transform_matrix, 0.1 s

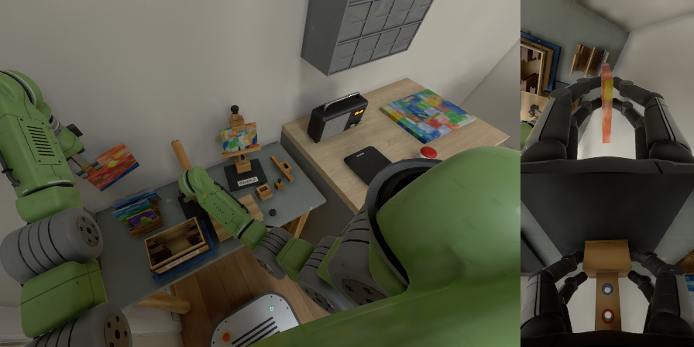R 617 -21 47, 47 3 -88, -5 100 0, 64, tips 18 -40 146, 18 40 147, -18 40 147, -18 -40 147. L 667 231 304, 11 4 -99, 92 38 12, 10, tips 19 12 146, 18 -14 145, -18 -13 146, -18 13 146. Base. Camera 100 -34 789, 52 -28 -81, -47 -88 0
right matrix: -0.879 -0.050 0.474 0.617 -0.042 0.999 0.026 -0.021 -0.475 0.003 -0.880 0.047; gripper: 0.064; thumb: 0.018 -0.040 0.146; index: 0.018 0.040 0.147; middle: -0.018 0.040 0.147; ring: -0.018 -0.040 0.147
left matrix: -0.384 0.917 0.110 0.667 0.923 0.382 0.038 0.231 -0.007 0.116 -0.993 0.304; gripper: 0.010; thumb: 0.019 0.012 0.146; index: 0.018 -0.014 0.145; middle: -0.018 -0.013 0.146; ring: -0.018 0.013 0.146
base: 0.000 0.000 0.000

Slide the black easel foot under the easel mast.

right matrix: -0.879 -0.049 0.474 0.613 -0.042 0.999 0.026 -0.022 -0.474 0.003 -0.880 0.058; gripper: 0.075; thumb: 0.018 -0.045 0.146; index: 0.018 0.045 0.147; middle: -0.018 0.045 0.147; ring: -0.018 -0.045 0.147
left matrix: -0.384 0.917 0.110 0.667 0.923 0.382 0.037 0.231 -0.008 0.116 -0.993 0.304; gripper: 0.000; thumb: 0.019 -0.008 0.136; index: 0.018 0.015 0.129; middle: -0.018 0.018 0.128; ring: -0.018 -0.015 0.131
